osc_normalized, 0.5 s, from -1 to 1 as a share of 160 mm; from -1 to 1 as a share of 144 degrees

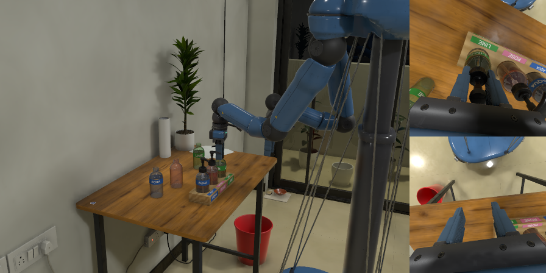R 292 -148 902, 5 2 -100, 7 100 2, 50. L 498 -79 884, 0 0 -100, -6 100 0, 30. Base. Camera 66 1559 1500, 28 -91 -30, -96 -29 1

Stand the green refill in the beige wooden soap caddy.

[0.000, 0.000, 0.000, 0.000, 0.000, 0.000, -0.06, 0.000, 0.000, 0.000, 0.000, 0.000, 0.000, -0.07, 0.000, 0.000, 0.000]
